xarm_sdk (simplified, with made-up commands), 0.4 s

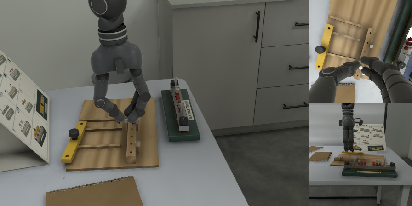R 795 159 90, -6 -2 -100, -87 -48 6, 2, tips 0 -13 177, 15 10 178, -15 13 179. Camera 504 907 553, 25 -84 -48, -96 -26 -3
arm.set_servo_cartesian([795.5, 158.9, 90.1, 176.4, 0.4, -61.2])
arm.set_gripper_position(12)
arm.move_thumb(0.0, -13.2, 176.5)
arm.move_index(15.2, 9.5, 177.5)
arm.move_middle(-15.2, 13.4, 178.5)

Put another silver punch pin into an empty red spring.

arm.set_servo_cartesian([743.2, 85.9, 128.6, 176.1, 0.5, -54.7])
arm.set_gripper_position(0)
arm.move_thumb(0.0, -11.0, 175.8)
arm.move_index(15.2, 10.5, 177.4)
arm.move_middle(-15.2, 10.2, 177.6)
